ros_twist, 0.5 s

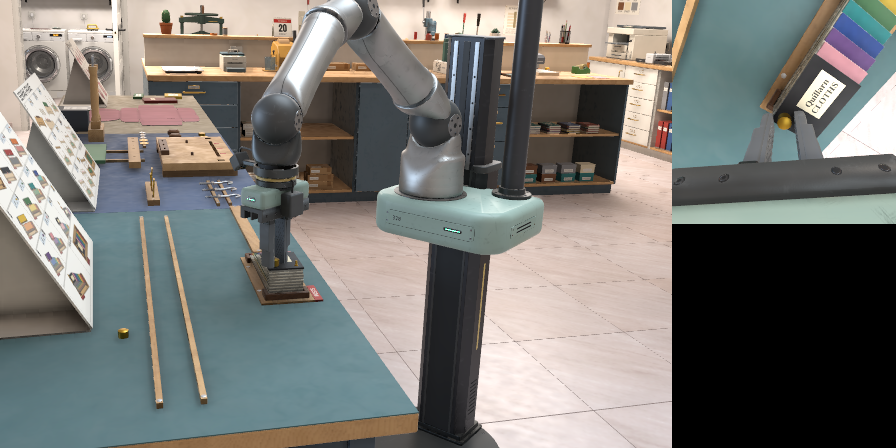R 655 67 72, 0 -1 -100, -100 1 0, 21. Camera 1545 837 471, -78 -57 -28, -60 80 4

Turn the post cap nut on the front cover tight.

twist: {linear: {x: 0.000, y: 0.000, z: 0.000}, angular: {x: 0.01, y: 0.00, z: 1.46}}
gripper: {position: 0.021}
